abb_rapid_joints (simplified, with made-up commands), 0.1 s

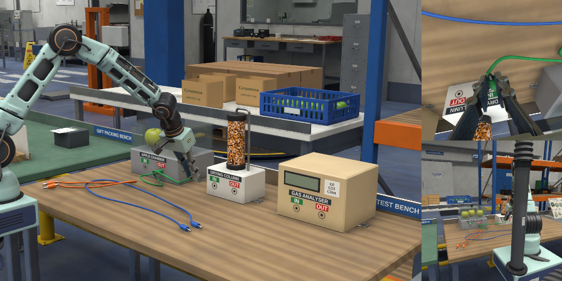R joints 17 32 -13 100 44 32 -65, 613 -207 101, 47 5 -88, -9 100 1, 14. Torso joints 287. Base. Camera -740 -1525 651, 72 66 -22, 67 -74 0
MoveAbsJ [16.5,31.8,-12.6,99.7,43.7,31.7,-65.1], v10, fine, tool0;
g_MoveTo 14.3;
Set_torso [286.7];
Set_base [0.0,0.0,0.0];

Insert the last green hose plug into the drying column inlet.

MoveAbsJ [15.2,36.4,-12.7,98.4,46.0,26.0,-62.3], v300, fine, tool0;
g_MoveTo 0.5;
Set_base [-0.1,0.0,0.0];
